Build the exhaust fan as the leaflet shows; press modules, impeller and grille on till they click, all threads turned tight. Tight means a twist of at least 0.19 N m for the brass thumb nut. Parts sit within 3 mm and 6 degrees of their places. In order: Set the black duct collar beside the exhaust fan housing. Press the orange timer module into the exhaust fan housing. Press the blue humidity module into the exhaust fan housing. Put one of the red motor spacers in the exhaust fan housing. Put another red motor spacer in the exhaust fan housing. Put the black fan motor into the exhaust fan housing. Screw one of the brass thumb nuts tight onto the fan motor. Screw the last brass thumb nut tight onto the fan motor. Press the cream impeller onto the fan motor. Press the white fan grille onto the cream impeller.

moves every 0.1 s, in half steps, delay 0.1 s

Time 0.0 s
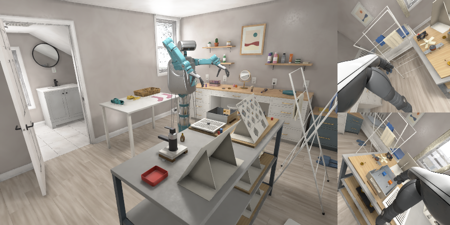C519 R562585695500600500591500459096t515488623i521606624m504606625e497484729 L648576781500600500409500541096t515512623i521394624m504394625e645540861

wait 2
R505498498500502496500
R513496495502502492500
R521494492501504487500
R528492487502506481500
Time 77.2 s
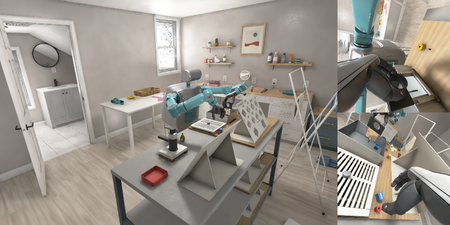C519 R590629589500600500592500540050t515514624i521579625m504579626e506612588 L641634691463583459574500433044t516483624i521425625m504425625e657613755

L500510500
L500510500
L500510500
L500510500
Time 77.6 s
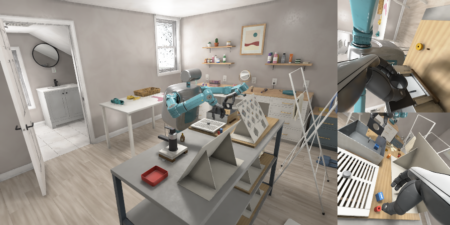C519 R590629589500600500592500540050t515514624i521579625m504579626e506612588 L641636691463583459574500433044t516483624i521425625m504425625e657614756

L500510500
L500506500
hold
hold
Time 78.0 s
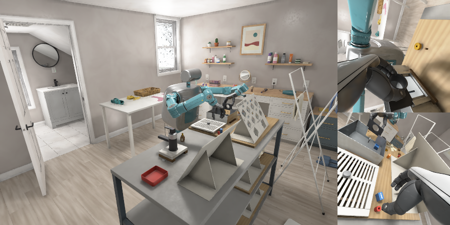C519 R590629589500600500592500540050t515514624i521579625m504579626e506612588 L641637691463583459574499433044t516483624i521425625m504425625e657615756

L500504500t501473493i499518496
L500510500
L500518500
L500526500
L500530500
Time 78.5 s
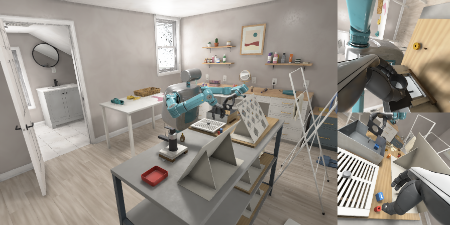C519 R590629589500600500592500540050t515514624i521579625m504579626e506612588 L641640691463583459574500433044t515483624i521425625m504425625e657616756

L500530500
L500528500
L500528500
L500526500
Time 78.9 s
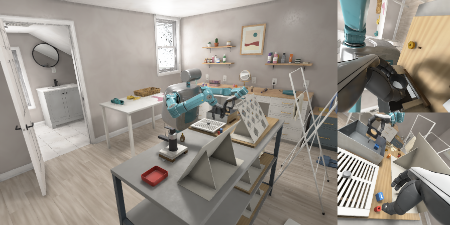C519 R590629589500600500592500540050t515514624i521579625m504579626e506612588 L641646691463583459574500433044t515483624i521425625m504425625e657619757

L500520500
L500514500
L500508500
hold
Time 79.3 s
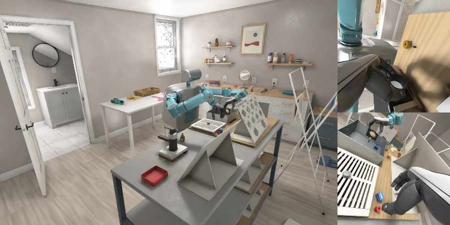C519 R590629589500600500592500540050t515514624i521579625m504579626e506612588 L641650691463583459574500433044t515483624i521425625m504425625e656620757

hold
R516500512 Lt500486498i500509498m500505499
R533500527 Lt501500500i500501500m500501500
R557502548 Lt500501500i500499500m500499500
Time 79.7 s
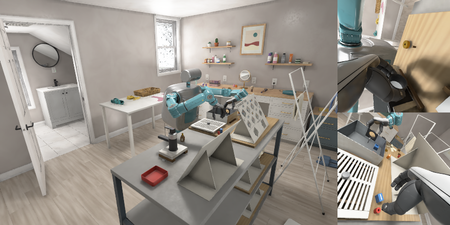C519 R593629591500600500592500540050t515514624i521579625m504579626e509612588 L641650691463583459574500433045t515485624i521425625m504424625e656620758

R576502566500498500500 L500500500t500501500i500498500m500498500
R592504576 L504492504t500501500i500498500m500497500
R594504579500498500500 L509478510t500502500i500497500m500497500e501484507
R593506580500498500500 L516454518t500508500i500492500m500492500e502474509
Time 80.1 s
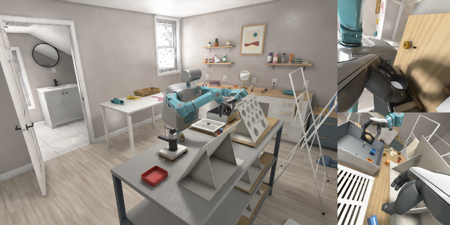C519 R611630606499600500591500541050t515514624i521579625m504579626e525611592 L641648692463583459574500433050t515487624i521422625m504421625e657619758

R593506580 L523434522501494499500t500507500i500492500e502468511
R594512579499498499500 L529418520507474496500t500505500e501462518
R594514579500496497500 L535412514510454493500t500501500
R593520580e584488562 L541426512514438492500
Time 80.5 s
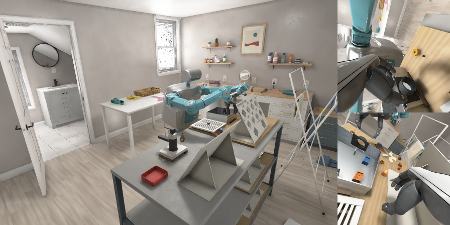C519 R631632623499600500590501543050t515514624i521579625m504579626e544609602 L648632696473586457585500447063t515493624i521415625m504415625e657611762

R593524578 L543448512519432494500
R590532575499498499500 L548464511520430495500
R583540570e569496581 L548472511521428497500
R564548555e550496566 L546480509521428499500
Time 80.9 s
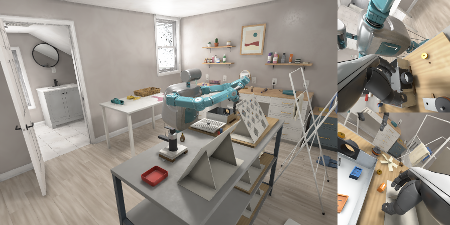C519 R649639639499600500590501544050t515514624i521579625m504579626e561607618 L659623698498593463600500495063t515493624i521414625m504415625e656606768

R545550537e532496547 L548484508521428502500
R526544520e516502526 L549486506520430507500
R512532508e507506510 L551488508518430508500
R504518502e501506501 L552492509518428511500
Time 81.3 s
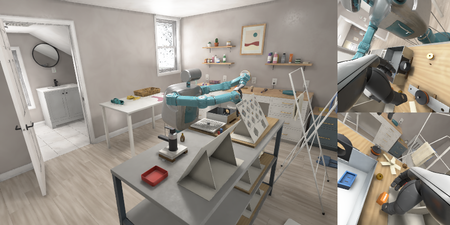C519 R656647644499600500590501544050t515514624i521579625m504579626e565607625 L669620701510597479589501545063t515493624i521414625m504415625e654603771

Re500502497 L552494509516428512500
R500502500500498500500 L552496509515430513500
L552496509514432515500
L545496508509440513500
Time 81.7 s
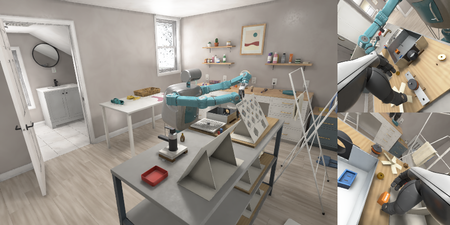C519 R656648644500600500589500545050t515514624i521579625m504579626e565608625 L680620703506600495555500584063t515493624i521414625m504415625e654602773

L536498507505452512500
L527500505505466509500e495492507
L517500504503478506500
L507500502500488503500
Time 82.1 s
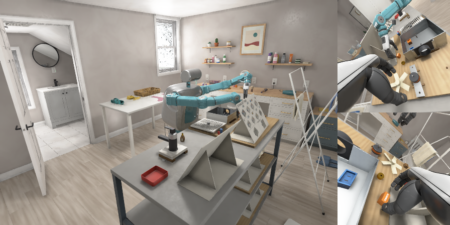C519 R656648644500600500589500545050t515514624i521579625m504579626e565608625 L686619704500600500530500595063t515493624i521414625m504415625e654601773

L503500500500496500500
hold
hold
hold
R488494487500512500500t500506500i500495500m500495500
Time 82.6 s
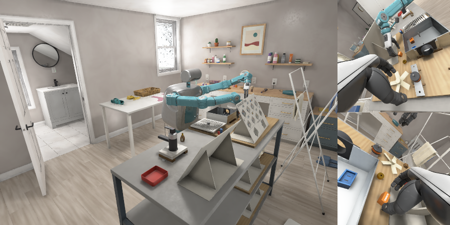C519 R656648644500600500589500545050t515514624i521579625m504579626e565608625 L686619704500600500528500596063t515493624i521414625m504415625e654601774

R472490469500528500500i500490500e464484443
R447492445500546500500t500506500i500494500m500495500e436474415
R429496432503562500500t500504500i500496500m500495500
R418496423503572500500t500504500i500497500m500495500
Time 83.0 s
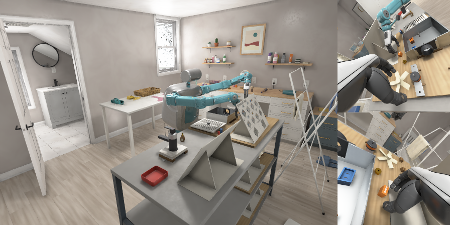C519 R648647636500600499598500522038t515520624i521572625m504574625e553603610 L686619704500600500529500596063t515493624i521414625m504415625e654601774

R416498420501574501500
R416500420501576501500t500501500i500499500m500499500
R416500420501576501500t500505499i500497499m500498499e435474462
R416500420500576500500t499500500i501500500m500499500e443476471
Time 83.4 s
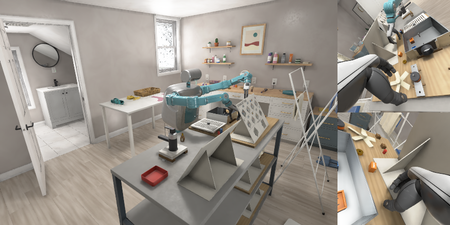C519 R630647619500600500595500468032t516523624i521569625m504570625e537598598 L686619704500600500529500596063t515493624i521414625m504415625e654601774

R416500417499576501500t500504500i500498500m500498500e447484475
R416502417500576503500t500499501i500501501m500500501e454492480
R417504419501576501500e458490484 L500500500
R419504420501576501500t500499500m500501500
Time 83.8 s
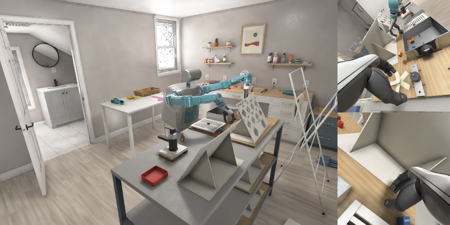C519 R613647602501600500564500424028t515525624i521568625m504569626e526596593 L686619704500600500529500596063t515493624i521414625m504415625e654601774

R420506422500574503500
R429508432500564503500e475492493
R443508444500552503500e479492495
R458508460500538503500e489500497
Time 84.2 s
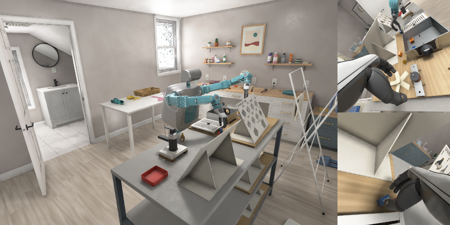C519 R597648587501600500521500402030t515525624i521569626m504570625e520595591 L686619704500600500529500596063t515493624i521414625m504415625e654601774

R474512475500524503500e496502498
R489508488501512501500e500500500
R497502497e500500500
Re500500500
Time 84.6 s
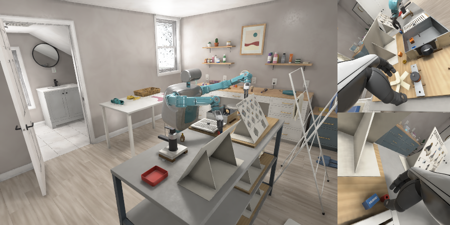C519 R592650582500600501505501400030t515525624i521569626m504570625e519595591 L686619704500600500529500596063t515493624i521414625m504415625e654601774

hold
R500500500
R500504500499500501500
R499514499
R499524499
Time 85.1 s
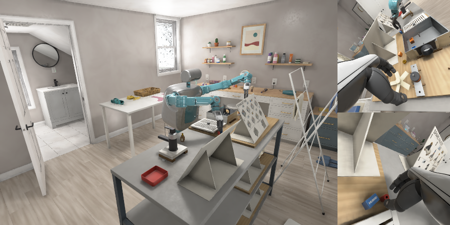C519 R592651582500600500505500400030t515525624i521569626m504570625e519595591 L686619704500600500529500596063t515493624i521414625m504415625e654601774

R500528500
R500524500
R500516500
hold
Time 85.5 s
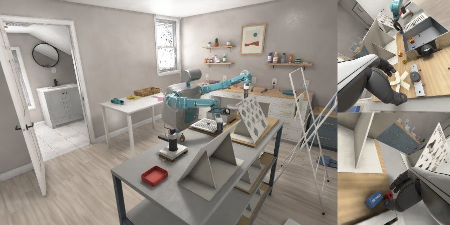C519 R592656582500600500505500400030t515525624i521569626m504570625e519598591 L686619704500600500529500596063t515493624i521414625m504415625e654601774

R500502500
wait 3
R500502500t500505500i500494500m500495500
R500504500
Rt500505500i500494500m500495500
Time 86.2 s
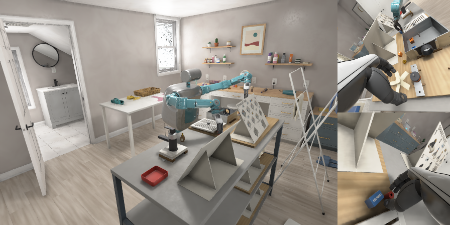C519 R592656582500600500505500400025t515526624i521567626m504567626e519598591 L686619704500600500529500596063t515493624i521414625m504415625e654601774

Rt500504500i500494500m500494500
Rt500504500i500494500m500495500
Rt500504500i500494500m500494500
Rt500499500i500497500m500494500
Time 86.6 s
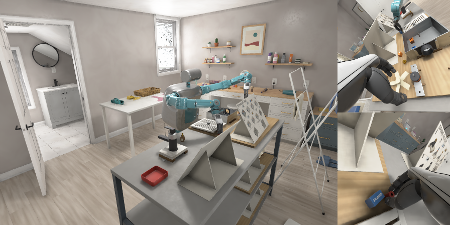C519 R592657582500600500505500400014t515531625i521560626m504561626e519598591 L686619704500600500529500596063t515493624i521414625m504415625e654601774

Ri500499499m500494500
Rm500494500
Rm500494499
Rt500506499i500496499m500499499
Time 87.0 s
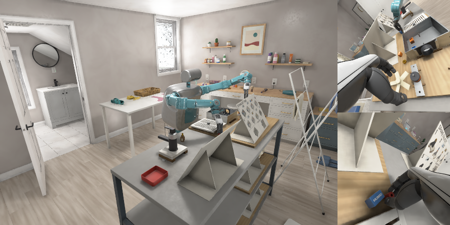C519 R592656582500600500505500400013t516529625i521559625m504555626e519598591 L686619704500600500529500596063t515493624i521414625m504415625e654601774

Rt500509498i500494499
R500494500
R500484500t500508498m500499499
R500472500i499494498m500497498
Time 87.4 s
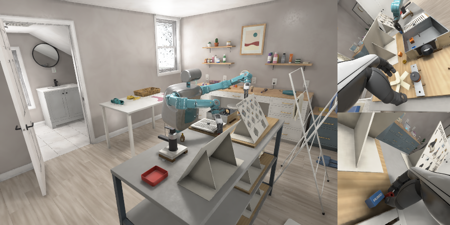C519 R592656582500600500505500400010t515531624i521557626m504555626e519598591 L686619704500600500529500596063t515493624i521414625m504415625e654601774

R500462500
R500458500
R500462500m501498499
R500478500
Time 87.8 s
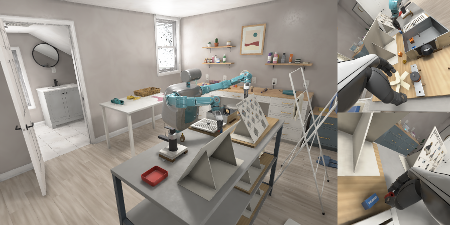C519 R592648582500600500505500400010t515531624i521557626m504555625e519595591 L686619704500600500529500596063t515493624i521414625m504415625e654601774

R500492500499500501500
hold
hold
R499480499500496500500 L495500488499488501500t500497500i500503500m500503500
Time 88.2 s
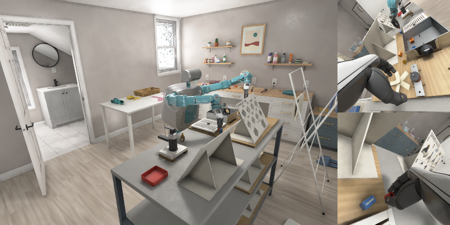C519 R592646582499600499505499400010t515531624i521557626m504555625e519594591 L686619704500600500529500596063t515493624i521414625m504415625e654601774

R494456497500486500500 L488500475499474501500t500494500i500505500m500505500
R482436495500464500500e446470495 L479500459497456500500i500505500
R471432492500444500500 L473502446497440500500t500499500i501500500m501500500
R464442490501430499500 L467502438496430498500t500493500i500504500m500502500
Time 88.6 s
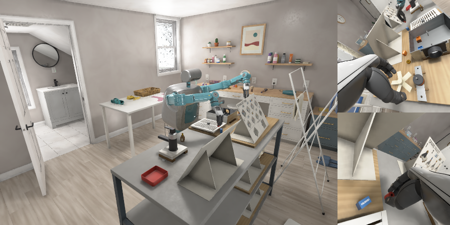C519 R589636581499600499523499403010t515531624i521557626m504555625e509589591 L683620698499600499505501600054t515488624i521419625m504419625e653602777

R462458488501426499500t500509498i500493498m500498500 L466504433494426500500t500499500i500502500
R461470487500424500500t500510497 L465506432494426500500t500493500i500505500m500503500
R464478487500424500500t501511497i500492497e418518502 L465506432494426497500t500501500i500501500m500501500e510478461
R464484487500424500500m500497498e429518503 L465508432494426497500i500499500e512472442
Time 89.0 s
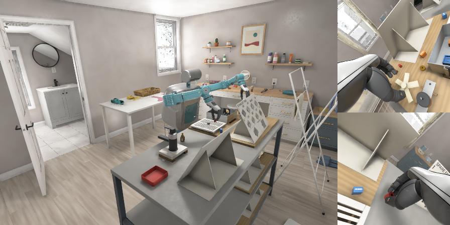C519 R581628579500600499570499428009t515532624i521557626m504555626e490593590 L676621684502600497454504589048t515484624i521422625m504421625e654599773

R461486487500424500500e445520505 L465510432494426497500
R461492487500422500500e453522505 L468512432494426497500i500499500
R462494486501424501500 L468514432496426496500
R464494487500424500500 L465518432497426494500
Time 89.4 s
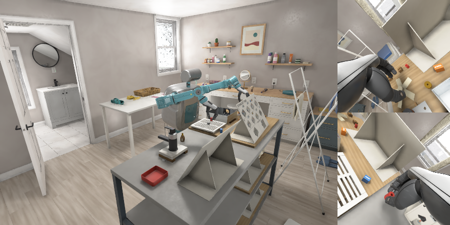C519 R573625577500600500597500476009t515532624i522556625m504555625e480597591 L669623670507600496415508553050t515486624i521421625m504421625e656594753

R465496489500426500500 L465524432499426496500e483478361
R468500489500436500500 L465532429499426496500e465470356
R473500492500446500500 L466538431500426494500e448464360
R482500495499460501500 L468550432500428494500e432472361
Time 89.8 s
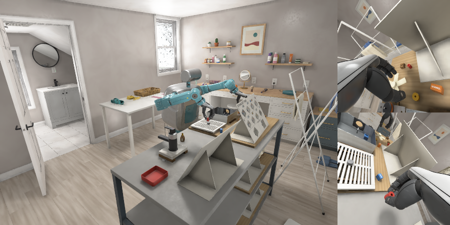C519 R566624574501600500597499524009t515532624i522556625m504555625e481599590 L662629656511599500401511502050t515486624i521421625m504421625e649588723

R489500497499474501500 L469560436500432494500e422488368
Rt501508498i499493498m500498500 L474568451502446496500e430506394
R499500499501496501500t501507498i499494498m500499500 L483570467500464497500e452524430
R500498500 L492556483499482499500
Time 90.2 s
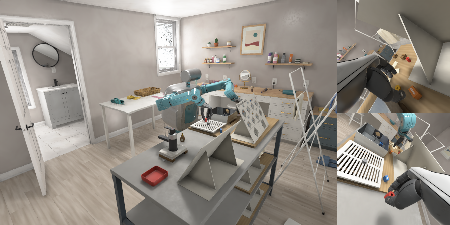C519 R564625574501600500592500540009t515532624i521557626m504555626e483599590 L656641644513599507410515459050t515486624i521421625m504421625e635589701

L496540493499494499500
L497520497500498500500
L499508499
hold
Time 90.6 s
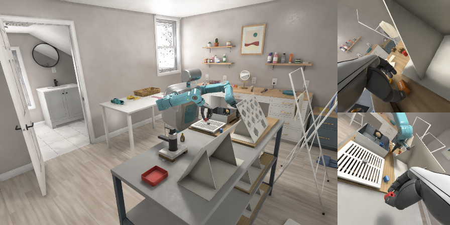C519 R564624574500600500592500540009t516531624i521557626m504555626e483599590 L655649643513599507413515454050t515486624i521421625m504421625e634592699

hold
L501508501500502500500t500497500i500503500m500503500
L501520501499504499500t500495500i500505500m500505500
L504528502i500505500m500505500
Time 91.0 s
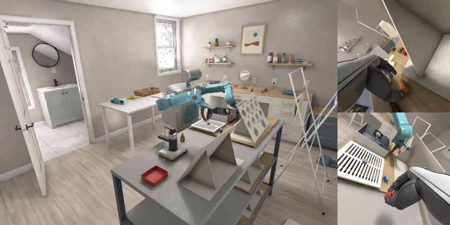C519 R564624574500600500592500540009t516531624i521557626m504555626e483599590 L655650643514599507412515455046t515484624i521423625m504423625e635593699

L504530502t500495500i500505500m500505500
L503524503t500496500i500505500m500505500
L501516501t500496500i500505500m500505500
Lt500496500i500505500m500505500
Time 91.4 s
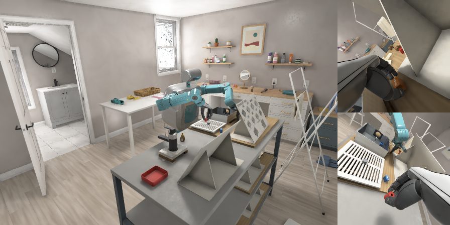C519 R564624574500600500592500540009t516531624i521557626m504555626e483599590 L656655643514599507412515456035t515479624i521429625m504429625e635596699

Lt500496500i500505500m500505500
Lt500496500i500505500m500505500
L500500500t500495500i500505500m500505500
Lt500496499i500502499m500501499
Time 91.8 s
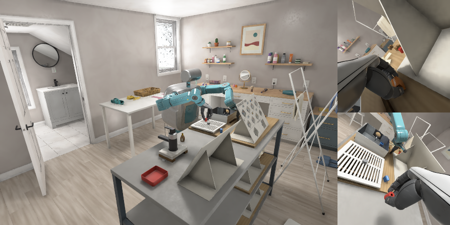C519 R564624574500600500592500540009t516531624i521557626m504555626e483599590 L656656643514599507412515456028t515476625i521434626m504434626e635596699

Lt501487497i500507498m500503499
Lt502478493i499513495m500506497
Lt502476492i499514495m500507497
Li499516495m500509497
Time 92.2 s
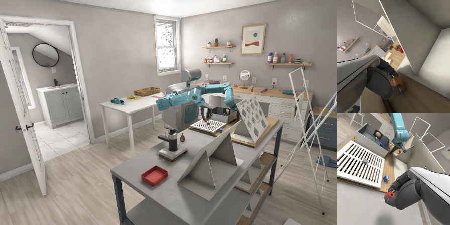C519 R564624574500600500592500540009t516531624i521557626m504555626e483599590 L656656643514599507412515456025t516474624i521434625m504434625e635596699

hold
L500494500
L500486500
L500470500
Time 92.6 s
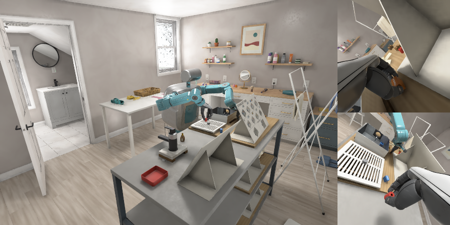C519 R564624574500600500592500540009t516531624i521557626m504555626e483599590 L656654643514599507412515456025t516474624i520434625m503434625e635595699

L500460500
L500458500
L500464500e496476504
L501478501e494482497
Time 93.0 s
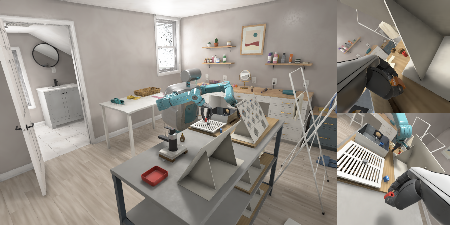C519 R564624574500600500592500540009t516531624i521557626m504555626e483599590 L656646643514599506412515456025t516474624i520434625m503434625e635591700

L500490500
hold
hold
hold
L497480500500508500500
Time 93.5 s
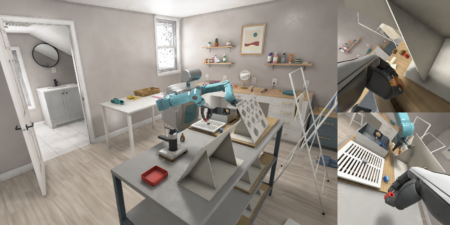C519 R564624574500600500592500540009t516531624i521557626m504555626e483599590 L656645643514599507412515456025t516474624i520434625m503434625e635590700

L493460501500518500500t501477493m501508497
L484450504500538500500
L474452505500558500500
L470462506500570500500
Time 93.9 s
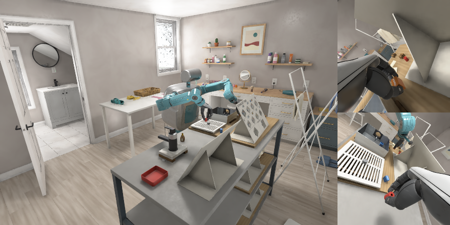C519 R564624574500600500592500540009t516531624i521557626m504555626e483599590 L654637644515599504405516474025t515474624i520435625m504434625e638583708

L470474506500572503500e530466571
Rt500506499 L470484506500574503500
L469488507499574501500
L469492507499574501500
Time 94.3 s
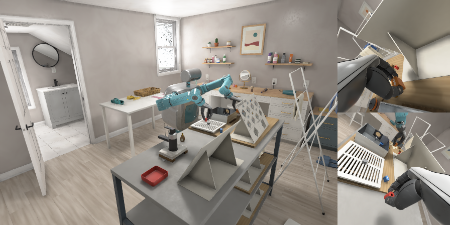C519 R564624574500600500592500540010t515531624i521557625m504555626e483599590 L647632645514599496405515526025t515474624i521435625m504434625e645578723

L470494506500574503500
L470496503501574501500e527516568
L471500504501574501500e523516566
L471502504500574503500e520522560
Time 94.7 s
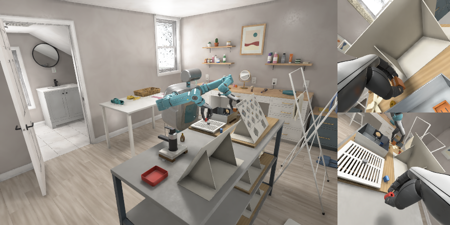C519 R564624574500600500592500540010t515531625i521556625m504555626e483599590 L640631645510599489432515572025t515474624i521435625m504434625e651581737

L471502504500574503500
L471504504500574503500
L470506503500574503500
L472510502500574503500
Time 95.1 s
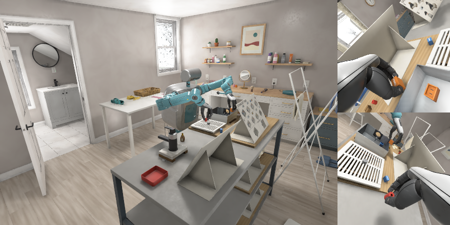C519 R564624574500600500592500540010t515531625i521556625m504555626e483598590 L634632646502599486479514597025t515474624i521435625m504434625e654587746

L473512503501572501500
L473516503501572501500
L472520502501572501500
L473528500501568501500
